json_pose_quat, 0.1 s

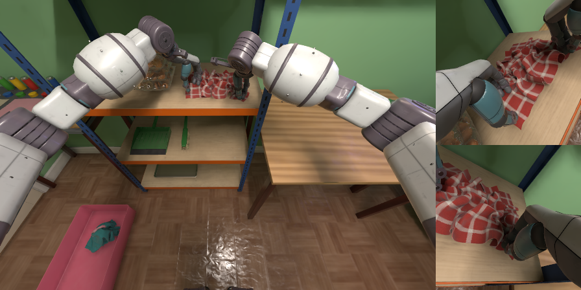R 832 -98 968, 0 0 -100, 95 -32 0, 0, tips 18 54 152, 30 60 154, 4 59 153. L 878 118 992, 0 0 -100, -87 49 0, 48, tips 21 -24 153, 30 -92 155, 6 -93 155. Base. Head 0 52. Camera 212 0 1383, 62 0 -78, 0 -100 0
{"right": {"position": [0.832, -0.098, 0.968], "rotation": [0.000, 0.813, 0.582, 0.002], "gripper": 0.000, "thumb": [0.018, 0.054, 0.152], "index": [0.030, 0.060, 0.154], "middle": [0.004, 0.059, 0.153]}, "left": {"position": [0.878, 0.118, 0.992], "rotation": [0.000, 0.504, -0.864, -0.001], "gripper": 0.048, "thumb": [0.021, -0.024, 0.153], "index": [0.030, -0.092, 0.155], "middle": [0.006, -0.093, 0.155]}, "base": [0.000, 0.000, 0.000], "head": [0.001, 0.902]}

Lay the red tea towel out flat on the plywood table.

{"right": {"position": [0.825, -0.086, 0.966], "rotation": [0.000, 0.813, 0.582, 0.001], "thumb": [0.026, 0.087, 0.136], "index": [0.028, 0.037, 0.143], "middle": [0.007, 0.049, 0.148]}, "left": {"position": [0.879, 0.118, 0.992], "thumb": [0.021, -0.024, 0.154], "index": [0.031, -0.093, 0.155]}}
